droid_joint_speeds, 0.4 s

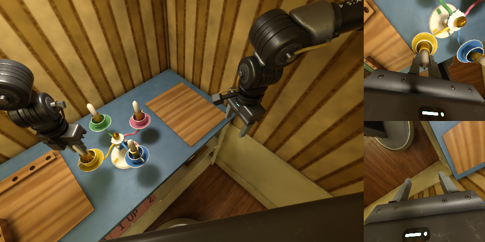R joints 114 35 -115 132 -69 7 -100, 410 -234 1081, 0 0 -100, 97 24 0, 70. L joints 103 43 -118 122 -68 -3 -24, 442 294 1011, 2 -1 -100, -17 -99 0, 19. Torso joints 842. Base. Camera 123 -12 1529, 59 -9 -80, -16 -99 0

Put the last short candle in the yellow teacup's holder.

[0.00, 0.00, 0.00, 0.00, 0.00, 0.00, 0.00, 0.37, -0.01, -0.02, -0.01, -0.01, -0.01, -0.01, 0.01, 0.69, 0.000, 0.000, 0.000, 0.000]
